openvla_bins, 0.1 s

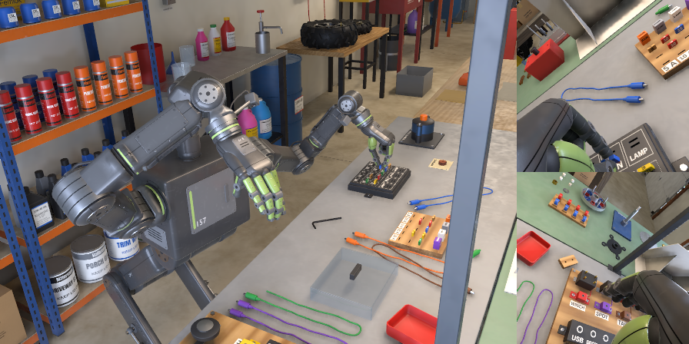R -1 57 1010, 5 90 44, 72 27 -64, 96, tips 15 -12 123, 21 106 124, 4 106 125, -13 107 122, -28 104 102. L 397 -28 1663, 10 91 41, -87 -12 47, 0, tips 15 -40 124, 17 -55 125, 7 -45 63, -10 -42 56, -22 -42 51. Base. Camera 1676, -5 -90 -44

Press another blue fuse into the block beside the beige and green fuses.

128 128 128 128 128 128 255 128 128 128 128 128 128 128 128 128 128 128 128 128 128 128 126 128 142 128 128 128 0 128 128 128 128 128 128 128 128 128 128 128 128 128 128 128 128 128 128
